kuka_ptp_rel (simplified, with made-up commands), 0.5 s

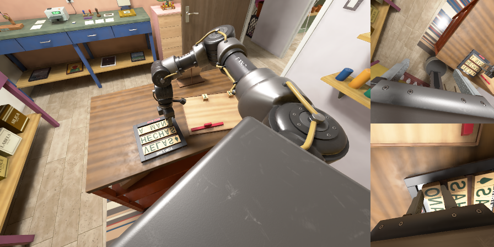R joints 90 39 -113 98 -67 -3 79, 501 -305 903, 1 0 -100, -94 34 -1, 42. L joints 138 6 -144 62 -78 62 129, 584 237 1314, 1 0 -100, 0 -100 0, 110. Torso joints 799. Base. Head -43 53. Camera 88 -51 1490, 45 -41 -79, -68 -73 -1

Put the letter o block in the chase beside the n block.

R: PTP_REL {A1 -0.54, A2 -0.24, A3 -0.03, A4 -0.35, A5 0.17, A6 -0.17, A7 -0.02}
R: GRIP(33.6)
